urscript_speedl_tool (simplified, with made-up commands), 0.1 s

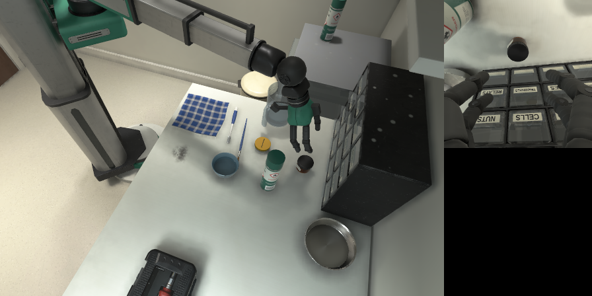R 270 681 496, 38 91 -18, 43 0 91, 78, tips 18 -47 147, 18 46 147, -18 46 147, -18 -46 147. Camera 851, 0 83 56, 100 0 0

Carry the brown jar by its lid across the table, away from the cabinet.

speedl(in_tool([0.047, -0.004, 0.099, 0.00, 0.00, 0.00]), a=5)
rq_move(98)
set_thumb([0.000, 0.000, 0.000])
set_index([0.000, 0.000, 0.000])
set_middle([0.000, 0.000, 0.000])
set_ring([0.000, 0.000, 0.000])
